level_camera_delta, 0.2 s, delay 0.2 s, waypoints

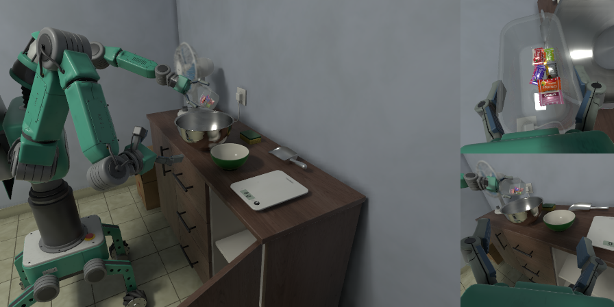R -199 374 812, 42 7 90, 82 40 -41, 116. L -127 365 1320, 85 35 -39, -47 83 -30, 99. Base. Camera 1333, 0 44 90, 100 0 0

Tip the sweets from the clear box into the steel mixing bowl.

R500500500500500500500 L520485500545517461493 B500500500
